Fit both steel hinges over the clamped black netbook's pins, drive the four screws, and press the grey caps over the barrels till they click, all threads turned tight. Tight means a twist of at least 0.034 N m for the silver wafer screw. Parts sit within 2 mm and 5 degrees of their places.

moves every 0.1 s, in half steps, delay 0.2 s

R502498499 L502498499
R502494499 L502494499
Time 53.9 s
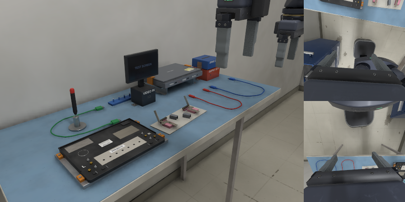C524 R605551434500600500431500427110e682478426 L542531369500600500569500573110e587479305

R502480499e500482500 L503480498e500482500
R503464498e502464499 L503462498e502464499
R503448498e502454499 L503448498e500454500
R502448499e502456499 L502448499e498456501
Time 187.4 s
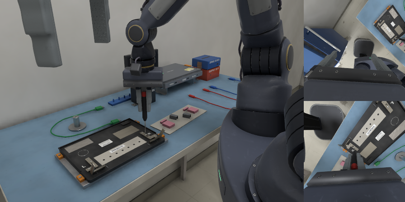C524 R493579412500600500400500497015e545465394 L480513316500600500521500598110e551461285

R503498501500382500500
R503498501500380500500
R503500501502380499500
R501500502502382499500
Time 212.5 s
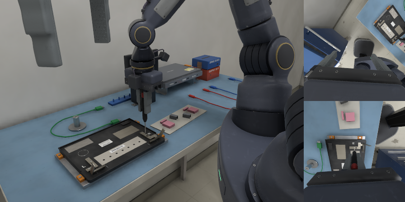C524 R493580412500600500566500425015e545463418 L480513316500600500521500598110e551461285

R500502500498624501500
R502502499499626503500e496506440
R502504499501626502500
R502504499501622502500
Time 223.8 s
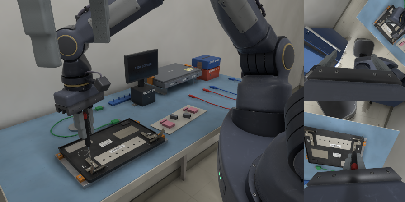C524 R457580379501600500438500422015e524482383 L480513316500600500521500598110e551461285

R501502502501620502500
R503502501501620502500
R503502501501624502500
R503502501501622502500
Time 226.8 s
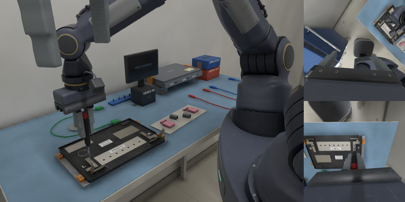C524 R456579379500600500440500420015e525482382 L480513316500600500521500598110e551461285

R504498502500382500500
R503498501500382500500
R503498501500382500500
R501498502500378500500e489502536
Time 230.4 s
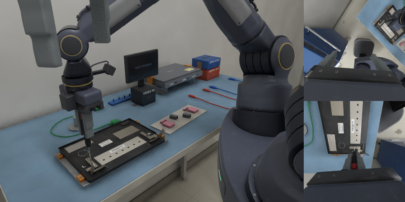C524 R457580380500600500567500426015e522480396 L480513316500600500521500598110e551461285

R503502501501624502500
R501502502501622502500
R501502502500624500500
R501504502501622502500
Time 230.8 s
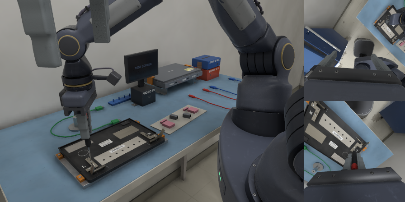C524 R457580379500600500487500401015e524481387 L480513316500600500521500598110e551461285

R503504501501622502500e509518451
R501504502501624502500
R501502502501624502500
R501504502501622502500
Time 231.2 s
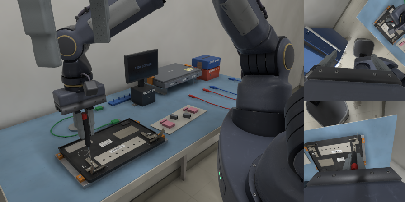C524 R457580379500600500416500446015e525484378 L480513316500600500521500598110e551461285

R503504501501622502500
R504504502501624502500e507530457
R504504502501620502500
R501504502500618500500
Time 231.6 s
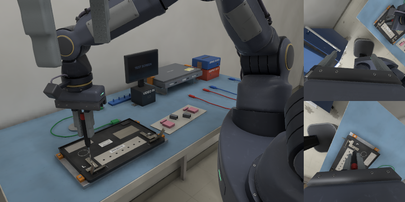C524 R456580379500600500405500531015e527488370 L480513316500600500521500598110e551461285

R503504501500608500500
R503504501500576500500
R503504501501548502500
R503504501500522500500
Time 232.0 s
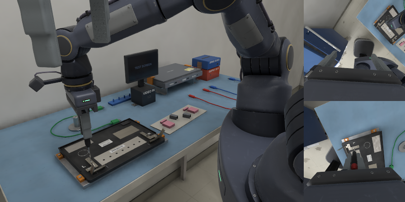C524 R456580379500600500458500591015e528493364 L480513316500600500521500598110e551461285

hold
hold
hold
R503498501e500506493
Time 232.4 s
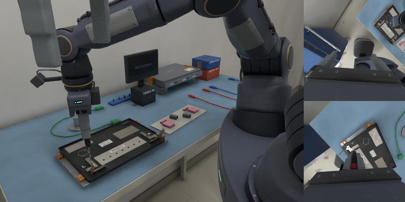C524 R456580379500600500478500598015e528494362 L480513316500600500521500598110e551461285

R503494501500498500500
R503494501500482500500
R503494501500460500500
R502496503500428500500
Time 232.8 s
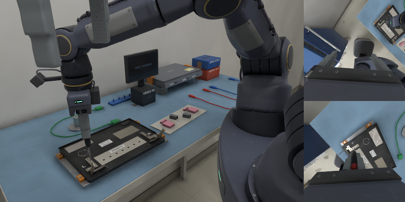C524 R456580379500600500476500597015e528495361 L480513316500600500521500598110e551461285

R501498502500400500500
R501498502500386500500
R503498501500380500500e496476530
R503498501500380500500
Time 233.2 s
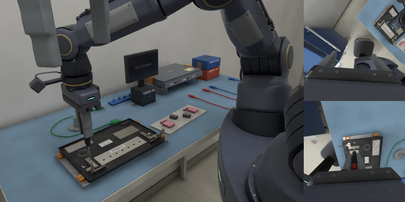C524 R456579379500600500427500568015e528491366 L480513316500600500521500598110e551461285

R504498502500380500500
R502498503500380500500
R503498501500380500500
R503498501500378500500e491486537
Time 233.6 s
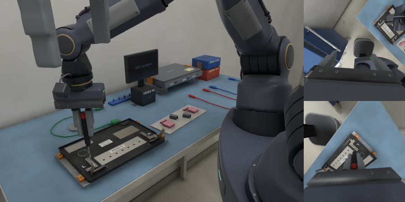C524 R456579379500600501401500489015e527486373 L480513316500600500521500598110e551461285

R503498501500380500500
R503498501500378500500
R501498502500380500500
R501498502500378500500
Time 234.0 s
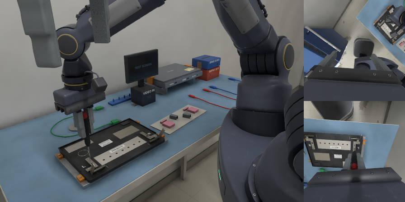C524 R457579379500600500445500416015e525482381 L480513316500600500521500598110e551461285

R503498501500380500500e489496536
R504498502502380499500
R504498502502380499500
R501498502500380500500
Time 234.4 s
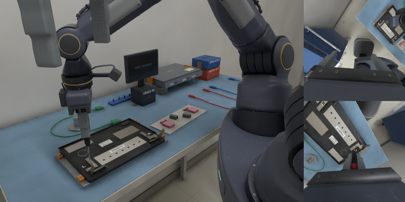C524 R456579379500600500531500405015e523480390 L480513316500600500521500598110e551461285

R503500501500380500500
R503500501500380500500
R503498501500382500500e489506534
R501498502500378500500
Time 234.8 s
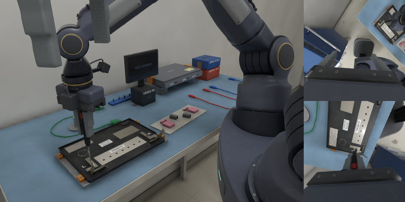C524 R456579379500600500592501462015e521480399 L480513316500600500521500598110e551461285

R503498501500378500500
R504498502500380500500
R504498502500380500500
R503500501500380500500
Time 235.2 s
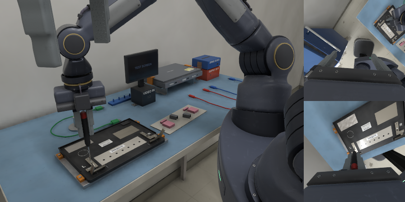C524 R456579379500600500588500548015e519481407 L480513316500600500521500598110e551461285

R503500501500380500500e488512528
R501498502500382500500
R501498502500388500500
R503500501500408500500
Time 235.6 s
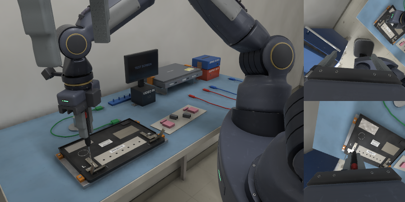C524 R457579379500600500520500598015e517483414 L480513316500600500521500598110e551461285

R503502501500438500500
R503504501500470500500
R503504501500496500500
R503504501500528500500
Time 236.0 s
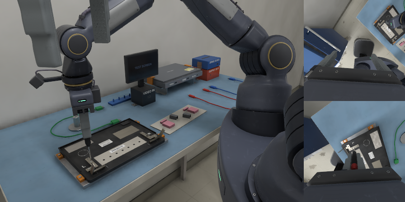C524 R456580380500600500463500593015e515486419 L480513316500600500521500598110e551461285

R503502501500558500500
R503502501500588500500
R503502501500610500500
R503502501500622500500e509486460
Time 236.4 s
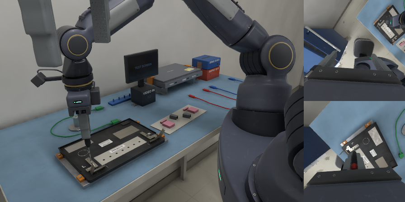C524 R456580379500600500488500599015e515486418 L480513316500600500521500598110e551461285

R503502501500624500500
R503502501500626500500
R503502501500626500500
R503502501500622500500
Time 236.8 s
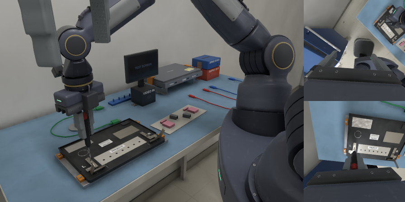C524 R456580380500600500567500574015e517483411 L480513316500600500521500598110e551461285

R503502501500622500500
R503502501500624500500e511496455
R502502499501624502500
R502502499501624502500
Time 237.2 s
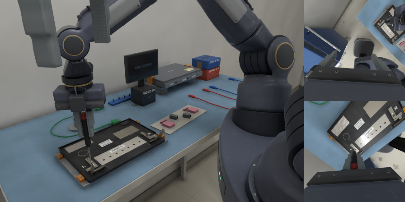C524 R456580380500600500600500496015e519481404 L480513316500600500521500598110e551461285

R502502499500624500500
R501502502498624501500
R503502501499624503500
R503502501501626502500e511508450
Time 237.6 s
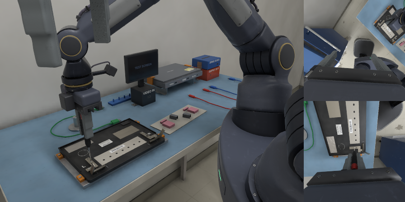C524 R457580380500600500561500420015e521480396 L480513316500600500521500598110e551461285

R500502500500624500500
R501504502500624500500
R501504502501624502500
R503504501501626502500e511516450
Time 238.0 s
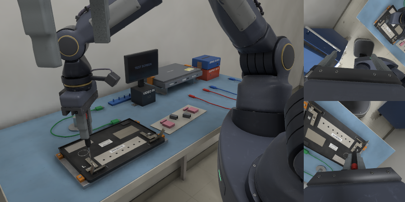C524 R457580379501600500478500403015e524482387 L480513316500600500521500598110e551461285

R501504502501624502500
R501504502501622502500
R501504502501624502500
R503504501501626502500
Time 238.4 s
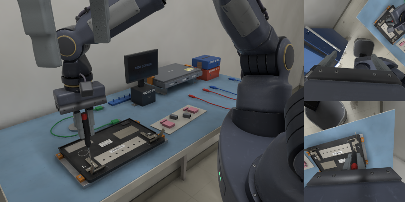C524 R456580379500600500411500455015e525484378 L480513316500600500521500598110e551461285

R503504501501626502500e507528452
R503504501501624502500
R503504501501620502500
R501504502500616500500
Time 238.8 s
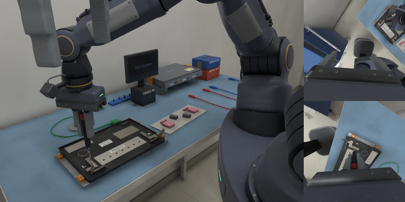C524 R456580379500600500409500541015e527488370 L480513316500600500521500598110e551461285

R501504502500608500500
R503504501500578500500e502524476
R503504501501546502500
R503504501501522502500
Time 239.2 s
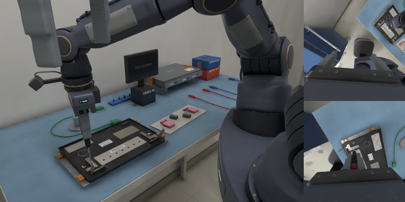C524 R456580379500600500465500594015e528493364 L480513316500600500521500598110e551461285

hold
hold
R503498501
R503496501500498500500
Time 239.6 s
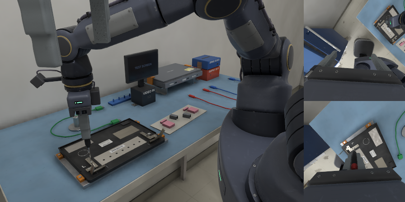C524 R456580379500600501478499598015e528495361 L480513316500600500521500598110e551461285

R503494501500482500500
R502494503500462500500
R502496503500430500500
R503498501500402500500
R503496501500386500500e495478528
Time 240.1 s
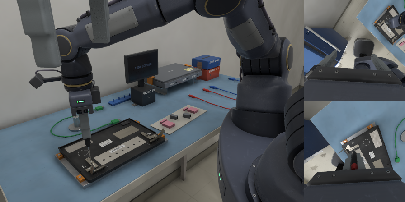C524 R456580379500600501465499594015e528494362 L480513316500600500521500598110e551461285

R503496501500378500500
R501498502500380500500
R503498501499382498500
R501498502499380498500e491482537
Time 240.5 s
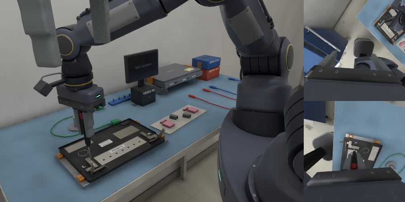C524 R456579379500600501409499542015e528489368 L480513316500600500521500598110e551461285

R503498501500378500500
R504500502500380500500
R504498502500382500500
R501498502500382500500
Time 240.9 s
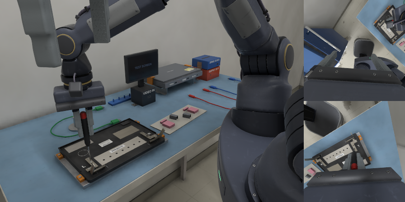C524 R456579379500600500410500457015e526484376 L480513316500600500521500598110e551461285

R503498501500380500500e491490537
R503498501500380500500
R503498501500378500500
R501498502500380500500
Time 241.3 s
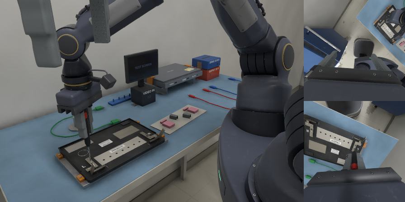C524 R456579379500600500474500404015e525481385 L480513316500600500521500598110e551461285

R501500502500378500500
R503498501500378500500
R504498502500380500500e491500533
R504498502500382500500
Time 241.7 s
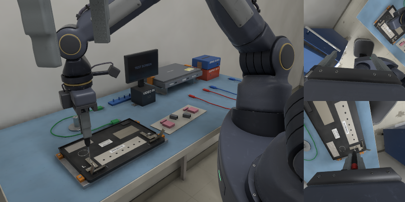C524 R456579379500600500558500419015e522480394 L480513316500600500521500598110e551461285

R503500501500380500500
R503500501500380500500
R501498502500378500500
R501498502500380500500
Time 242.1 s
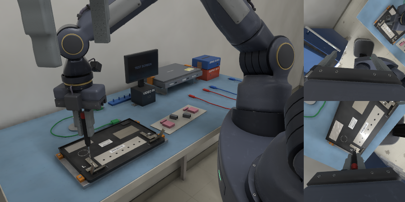C524 R457579379500600500600500491015e520480402 L480513316500600500521500598110e551461285

R503498501500380500500
R503498501500378500500
R503498501500382500500e491510528
R503498501500380500500
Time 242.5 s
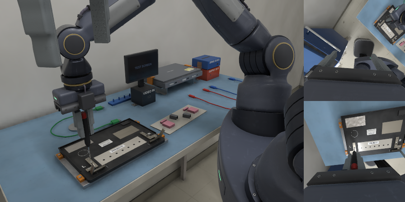C524 R456579379500600500569500572015e517482410 L480513316500600500521500598110e551461285

R503500501500384500500
R503500501500410500500
R503502501500436500500
R503504501498468501500
